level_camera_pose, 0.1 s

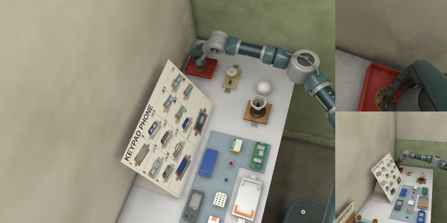R -86 1128 912, -1 100 -1, -76 0 65, 0, tips 15 36 124, 16 57 125, 7 45 63, -10 43 56, -22 42 51. Base. Camera 1148, -18 84 51, 98 20 0
R478782478499600499424500565000t500500500i500500500m500500500r500500500l500500500 B500500500

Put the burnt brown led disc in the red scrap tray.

R478783478t499499500
